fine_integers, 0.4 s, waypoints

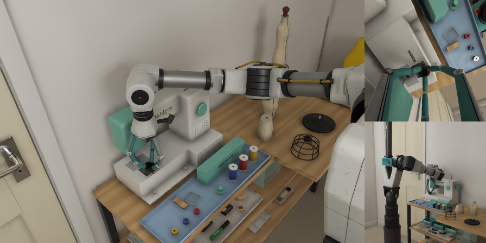R 617 41 853, 5 0 -100, -51 86 -3, 25, tips 0 -19 198, 17 9 199, -16 9 199. Base. Camera -27 497 1592, 58 -56 -59, -72 -69 -6
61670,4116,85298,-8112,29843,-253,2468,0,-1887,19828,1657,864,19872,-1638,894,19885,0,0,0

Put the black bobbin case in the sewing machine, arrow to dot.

63189,4083,84296,-8077,29745,-308,974,0,-1196,19624,357,269,19456,-350,193,19459,-10,-5,-5
